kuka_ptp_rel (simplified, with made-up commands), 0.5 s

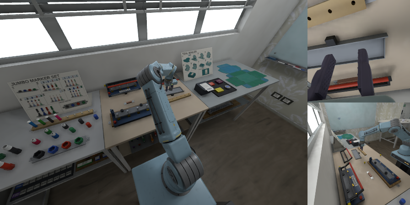R joints -5 56 -54 82 -111 -77 151, 613 -235 104, 3 -1 -100, 8 100 0, 37. Torso joints 530. Head -23 46. Camera 14 152 669, 64 -28 -72, -40 -92 0

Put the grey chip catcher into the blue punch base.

PTP_REL {A1 8.08, A2 7.40, A3 2.52, A4 -9.54, A5 1.74, A6 -1.81, A7 0.21}
